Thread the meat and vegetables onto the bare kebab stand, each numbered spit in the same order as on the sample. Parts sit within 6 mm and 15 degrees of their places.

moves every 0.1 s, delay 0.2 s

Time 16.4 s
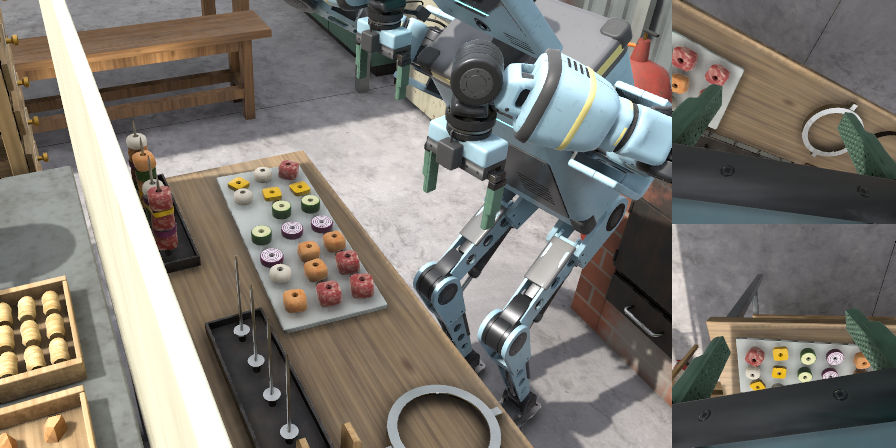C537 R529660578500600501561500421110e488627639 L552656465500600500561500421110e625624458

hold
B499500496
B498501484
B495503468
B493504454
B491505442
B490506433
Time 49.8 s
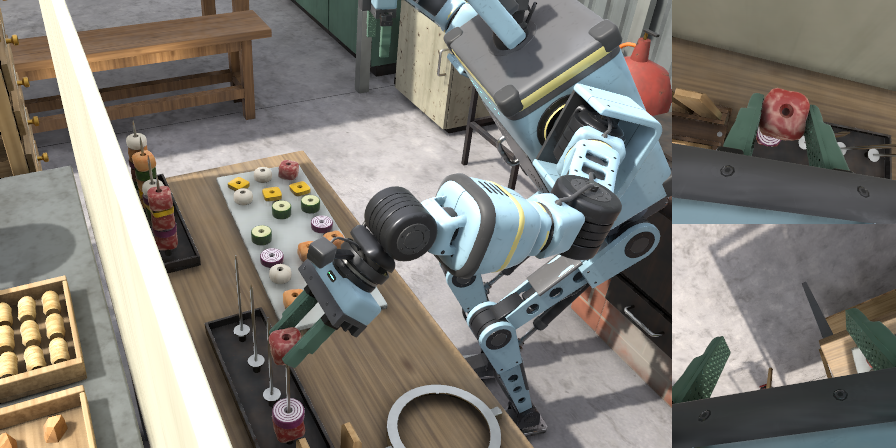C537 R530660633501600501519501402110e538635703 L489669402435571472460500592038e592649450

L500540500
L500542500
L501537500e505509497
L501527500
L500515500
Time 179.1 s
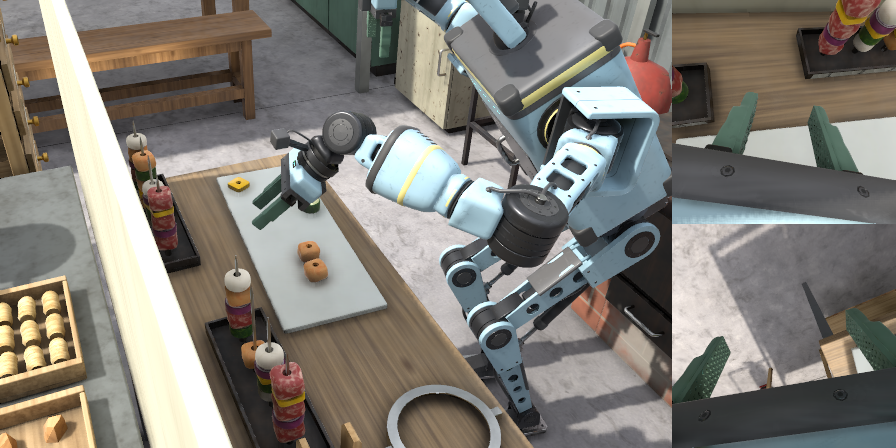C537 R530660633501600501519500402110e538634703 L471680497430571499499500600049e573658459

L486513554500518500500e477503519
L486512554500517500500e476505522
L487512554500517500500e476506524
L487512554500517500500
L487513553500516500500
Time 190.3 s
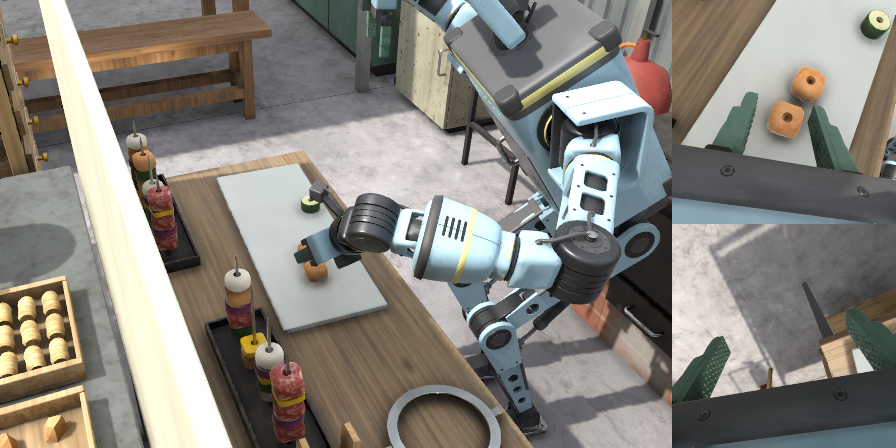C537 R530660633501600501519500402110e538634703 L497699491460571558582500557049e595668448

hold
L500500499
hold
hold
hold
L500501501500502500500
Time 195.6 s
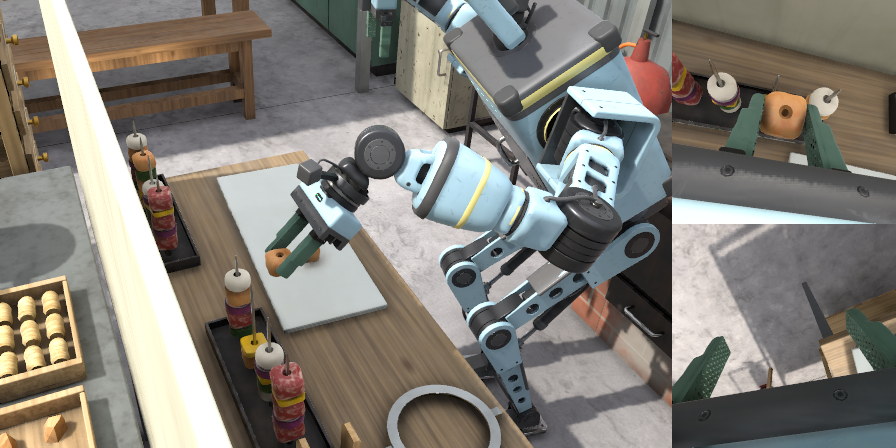C537 R530660633501600501519501402110e538635703 L484664440435571472460500592036e591652450

L500501500499499500500
hold
L500500501500500500500
L498500500
L489500495
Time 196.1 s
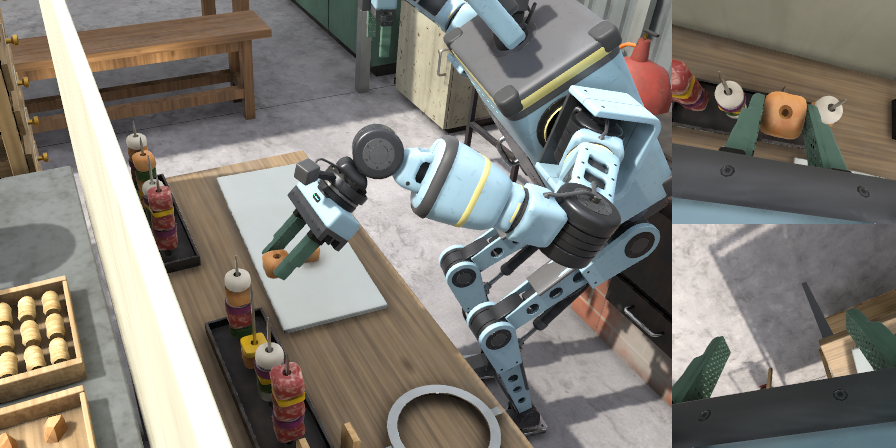C537 R530660633501600501519500402110e538635703 L483664439435570471459500591036e591651450

L481502492
L479503492
L483504493
L489505495
L495508497
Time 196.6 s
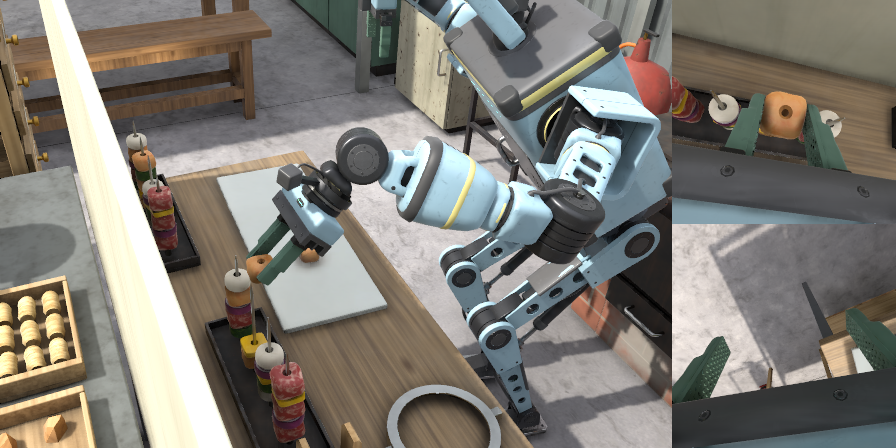C537 R530660633501600501519501402110e538635703 L476665436435571472460500592036e584651453

L499512499
L500516500
L500521500
L500526500
L500531500
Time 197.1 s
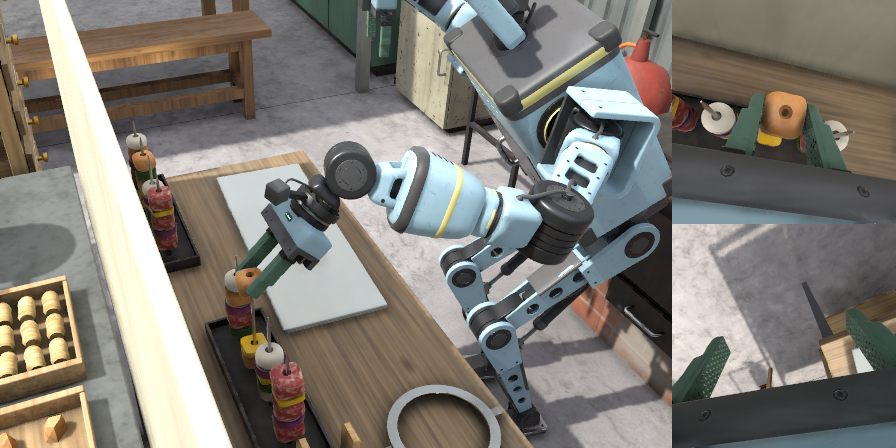C537 R530660633501600501519500402110e538635703 L474671435435570471460500592036e584654453

L500533500
L500534500
L500532500
L500527500
L500520500e502502499
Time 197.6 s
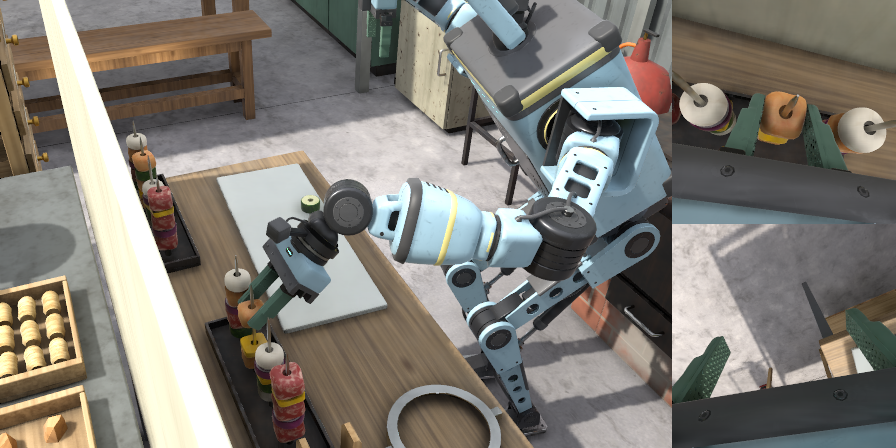C537 R530660633501600501519500402110e538635703 L474688435435571471460500592036e586661451

L500512500
L500505500500500500513
hold
hold
hold
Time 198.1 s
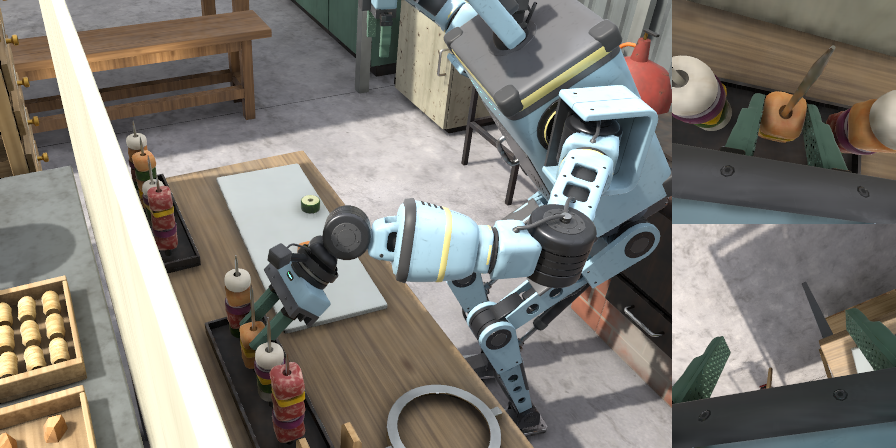C537 R530660633501600501519500402110e538634703 L474696435435571472460500592043e587662451

hold
hold
L505496502
L512491506
L523483511
L531478518
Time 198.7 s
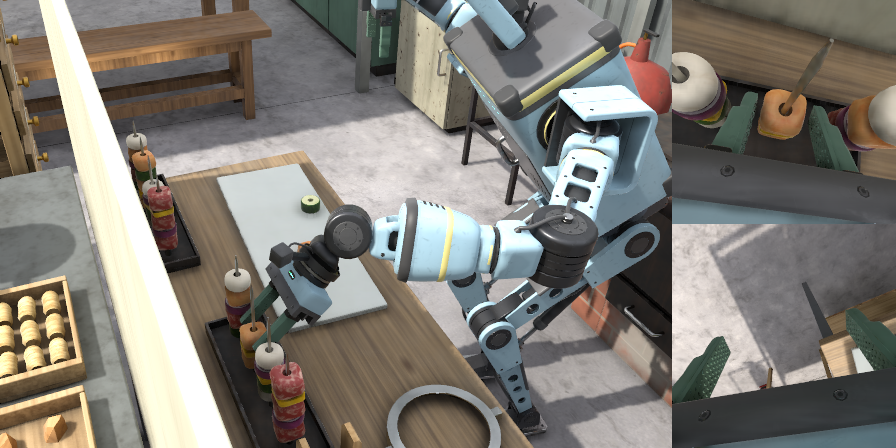C537 R530660633501600501519500402110e538634703 L476694436435571472460500592049e589661450

L529479532500502500500
L521484545500504499503
L512490553500505499500
L505494557501505500500
L502496559501506500500e488494504
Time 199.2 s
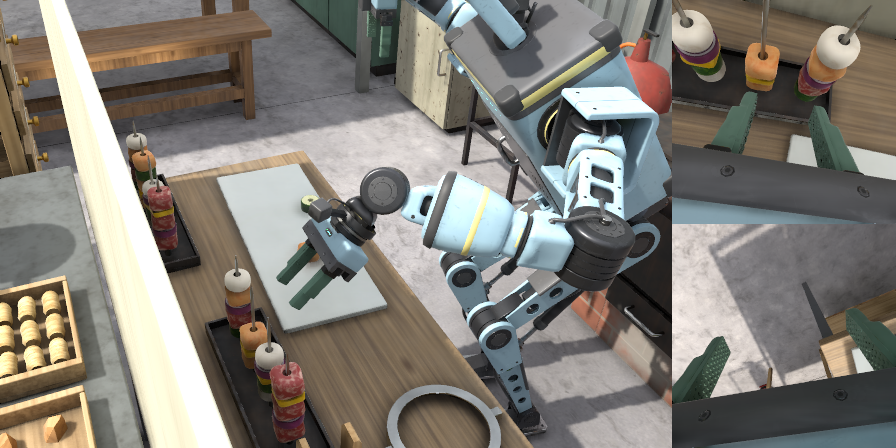C537 R530660633501600501519500402110e538634703 L489685454434571474464500593052e598659447

L502497559500506499500
L502497558500506499500
L502499558500506500500
L502502557500506500500
L502506557500506500500e473499513
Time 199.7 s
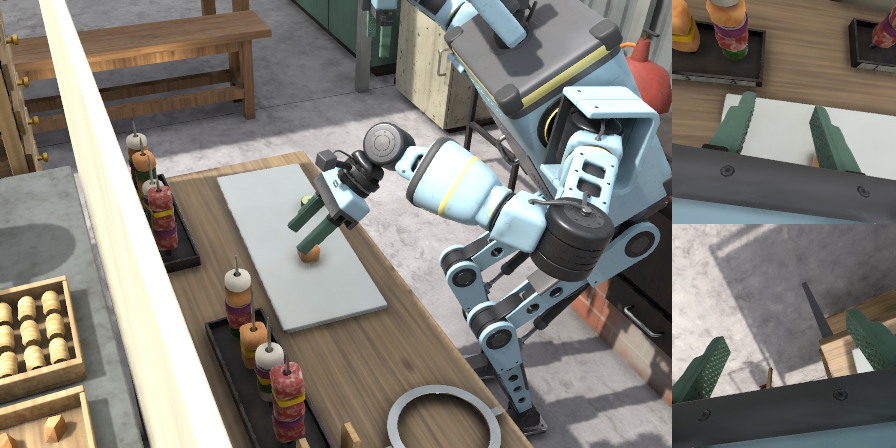C537 R530660633501600501519500402110e538634703 L490683486432571481474500597052e588657450

L502510557500506500500e473498514
L502513556500506500500e472501516
L502514556501506500500e470502520
L503517556501506499500
L502516555500505500500
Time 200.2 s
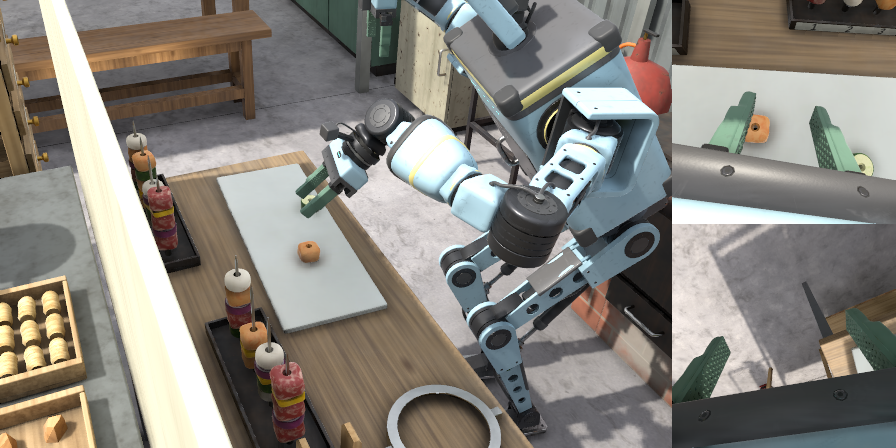C537 R530660633501600501519501402110e538634703 L491688516430571489485500599052e573657459

L502517554500505500500
L502521548500504500500e472508527
L502526538500503500500e478510524
L501524523500502500500
L500518510
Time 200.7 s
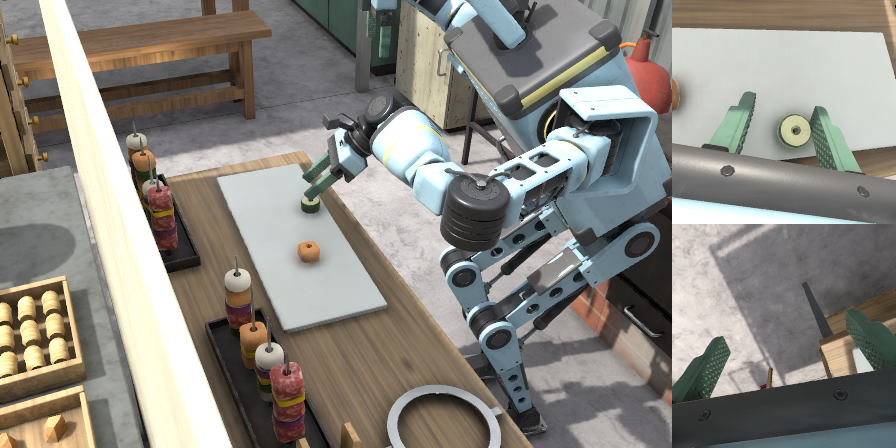C537 R530660633501600501519501402110e538635703 L493699542429571495493500600052e558662473

L500510502
hold
hold
hold
L500501500
L500503499
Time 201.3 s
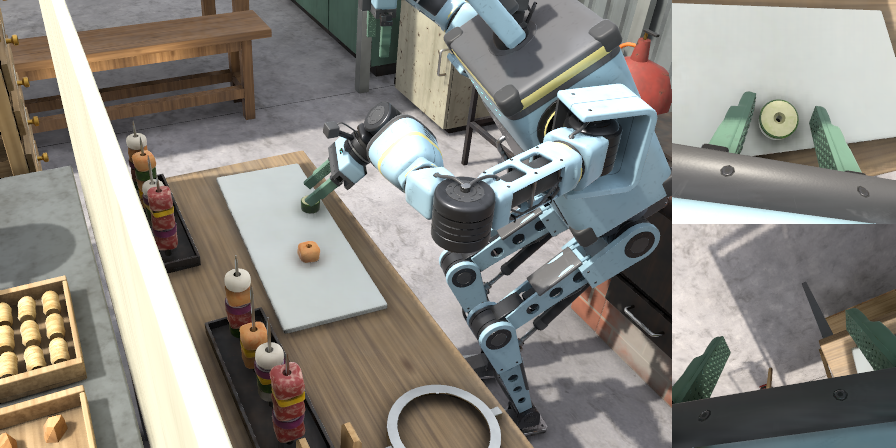C537 R530660633501600501519500402110e538634703 L493704545429571495493500600052e556665475

L500505499
L499505499
L499505500
L500506500
L501507500500500500497
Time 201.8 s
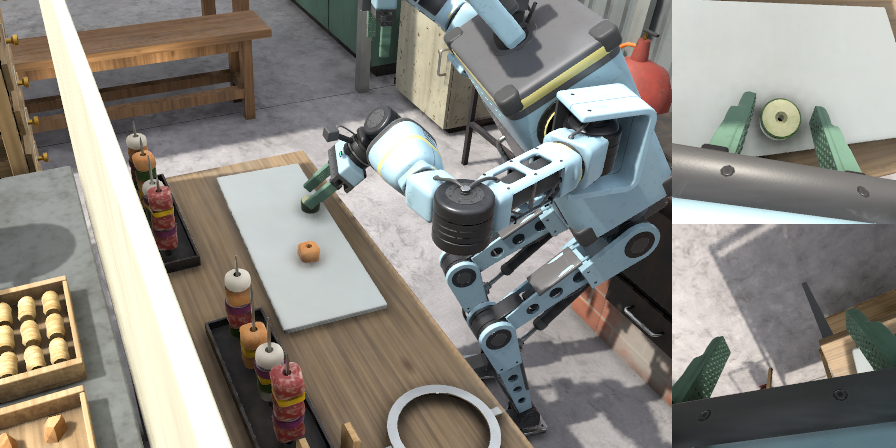C537 R530660633501600501519500402110e538634703 L492706545429571495493500600052e557666475

L501506500
L500506500
L499505500500500500497
L500503500
L500501500500500500497
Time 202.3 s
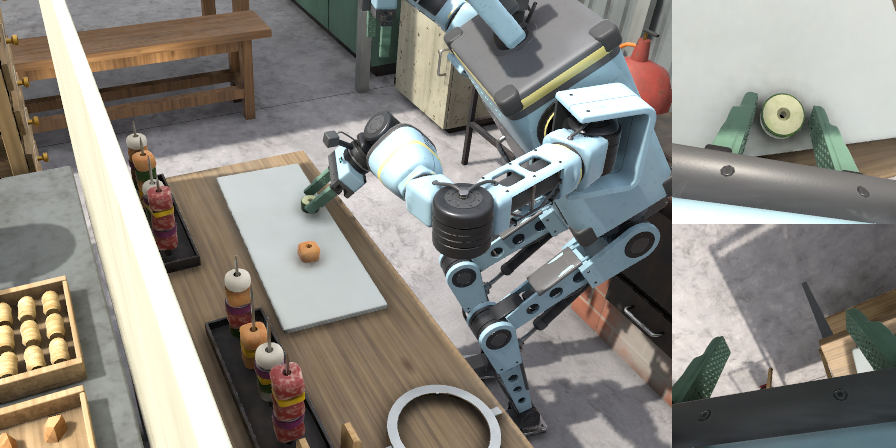C537 R530660633501600501519500402110e538634703 L493709545429571495493500600046e557668475

hold
L500500500500500500497
hold
L500500500500500500497
hold
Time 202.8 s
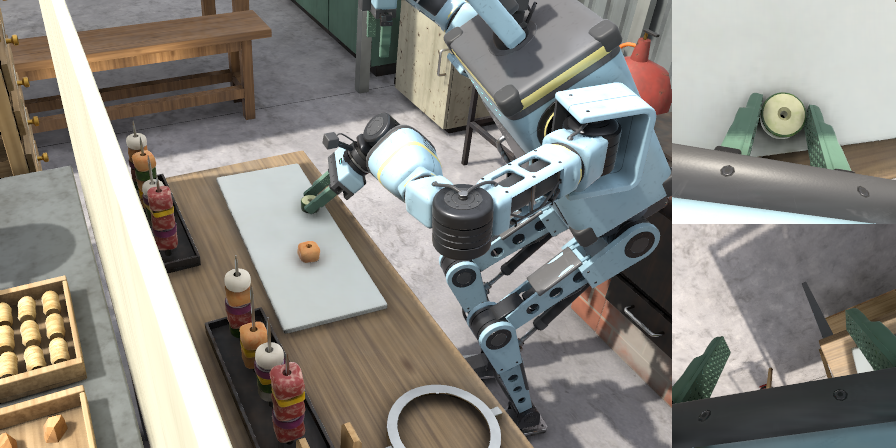C537 R530660633501600501519500402110e538634703 L493710545429571495493500600040e557668475

hold
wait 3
L500493500
L500484499
L500471496e501481498
L499462490500499500500e504476494
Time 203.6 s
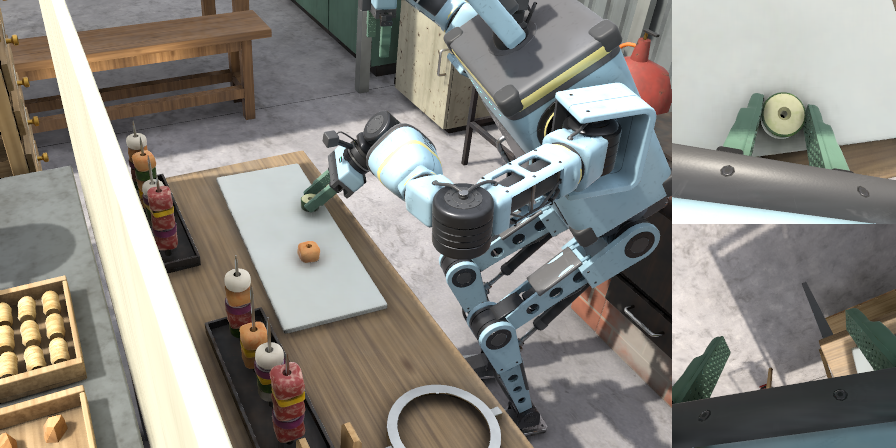C537 R530660633501600501519500402110e538634703 L493706545429571495493500600038e557667475

L498463475500497500500e513480484
L497471459500496500500e522486477
L495478449500495500500e527490474
L495482447500495500500e530494473
L495485446500495500500e529496477
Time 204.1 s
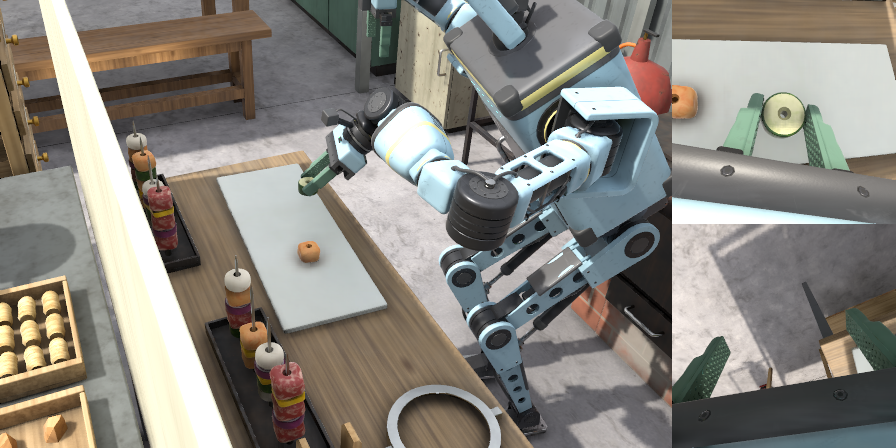C537 R530659633501600501519500402110e538634703 L491691532430571492489500599038e562659468

L495485446500494500500e529494479
L495485446500494500500
L495483446500494500500
L496484446500494500500
L495484447500494500500
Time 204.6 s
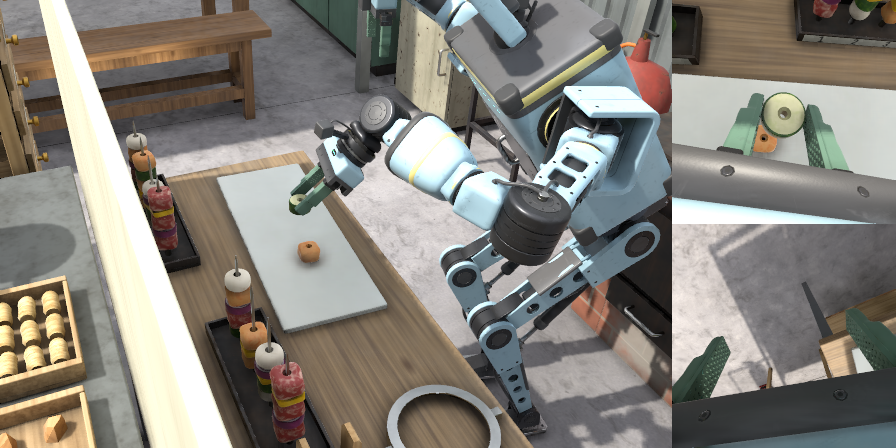C537 R530660633501600501519500402110e538634703 L488682500431571484478500598038e580655455

L495485447500494500500
L495485446500494500500
L495484446500494501500e513494494
L496484447499494500500
L496484447499495500500
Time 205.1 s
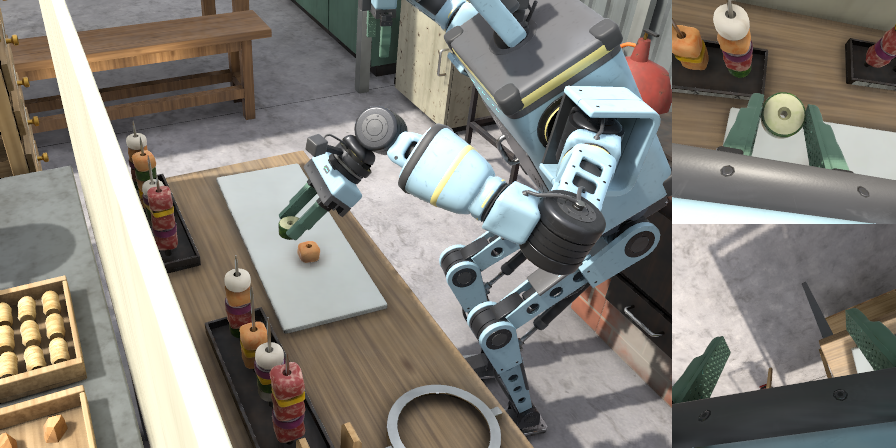C537 R530660633501600501519500402110e538634703 L486673471433571477467499595038e589654450

L495484447500496500500
L496486450500496501500
L496487455500497501500
L497490467
L498493481
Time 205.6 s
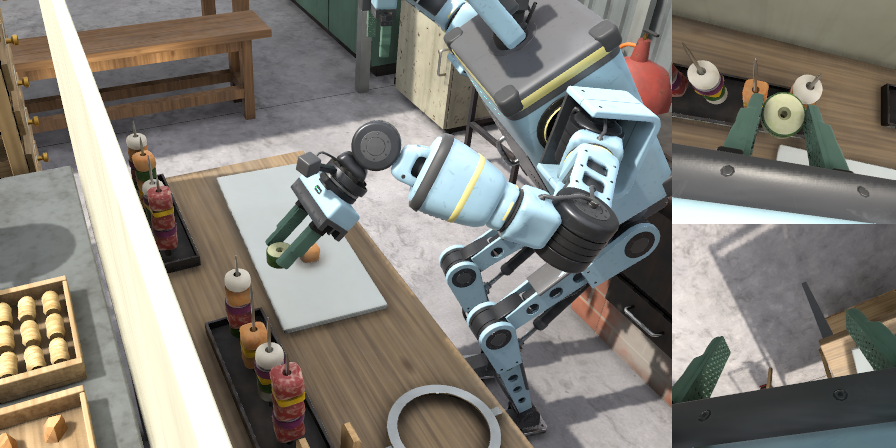C537 R530660633501600501519501402110e538634703 L483665444435571472460500592038e591653450

L499497492
hold
L500500500
hold
L499500499
L491501496
L483501493
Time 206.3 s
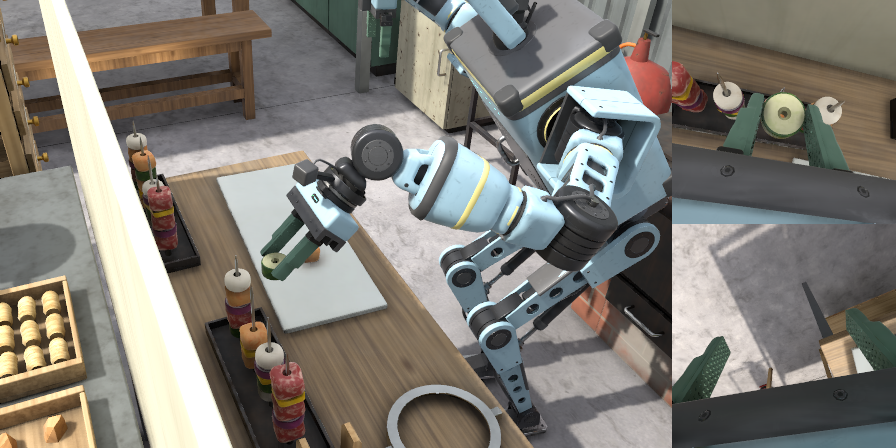C537 R530660633501600501519500402110e538634703 L483664439435571472460500592038e590652450

L480503492e483495509
L483504493
L490505495
L495508498
L498512499
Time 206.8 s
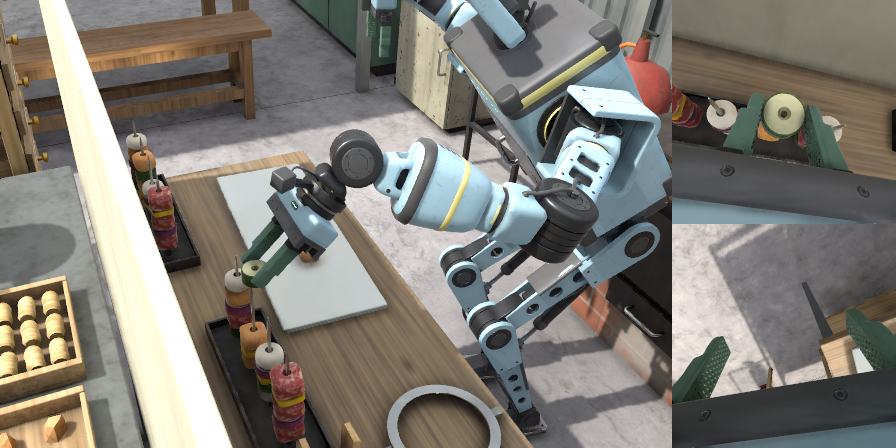C537 R530660633501600501519500402110e538634703 L475665435435571472460500592038e583651453

L500516500
L500521500
L500526500
L500531500
L500532500
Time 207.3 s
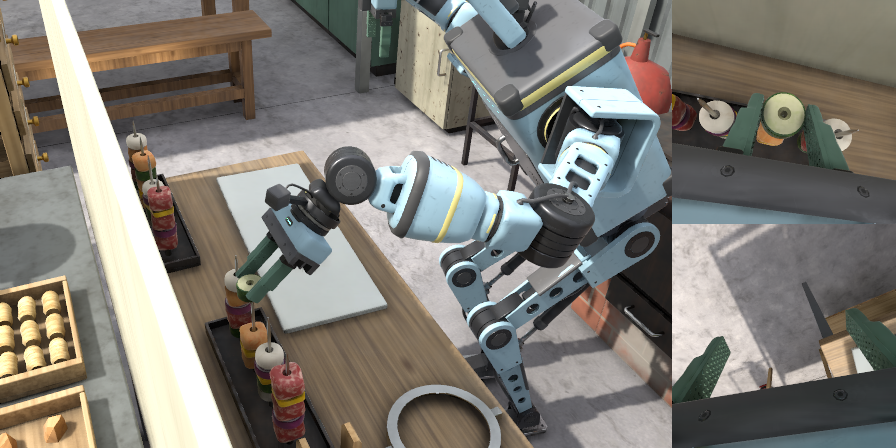C537 R530660633501600501519500402110e538634703 L474672435435571472460500592038e584654453

L500528500
L500521500
L500513500
L500506500500500500514
hold
